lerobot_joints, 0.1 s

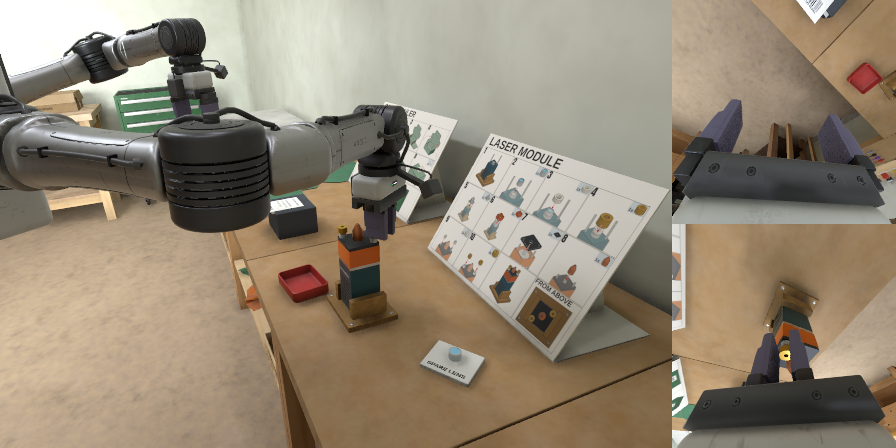R joints 86 83 -89 93 89 -86 -84, 441 -574 179, 0 0 -100, -100 -8 0, 16. L joints 103 6 -85 94 103 -95 89, 441 -80 330, 0 0 -100, 0 -100 0, 94. Torso joints 361. Base. Camera -128 -963 495, 69 60 -40, 63 -77 -6
{"right_j1.pos": 85.7, "right_j2.pos": 83.0, "right_j3.pos": -89.5, "right_j4.pos": 93.3, "right_j5.pos": 89.4, "right_j6.pos": -86.4, "right_j7.pos": -84.4, "right_grip.pos": 17, "left_j1.pos": 102.9, "left_j2.pos": 6.0, "left_j3.pos": -84.9, "left_j4.pos": 93.9, "left_j5.pos": 103.3, "left_j6.pos": -95.4, "left_j7.pos": 89.1, "left_grip.pos": 100, "t1.pos": 360.9, "forward.pos": 0.0, "left.pos": 0.0, "turn_left.pos": 0.0}

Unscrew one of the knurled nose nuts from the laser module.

{"right_j1.pos": 89.9, "right_j2.pos": 81.9, "right_j3.pos": -94.1, "right_j4.pos": 92.4, "right_j5.pos": 89.9, "right_j6.pos": -85.8, "right_j7.pos": -114.5, "right_grip.pos": 11, "left_j1.pos": 102.9, "left_j2.pos": 6.0, "left_j3.pos": -84.7, "left_j4.pos": 93.8, "left_j5.pos": 103.2, "left_j6.pos": -95.6, "left_j7.pos": 89.1, "left_grip.pos": 100, "t1.pos": 360.2, "forward.pos": 0.0, "left.pos": 0.0, "turn_left.pos": 0.0}
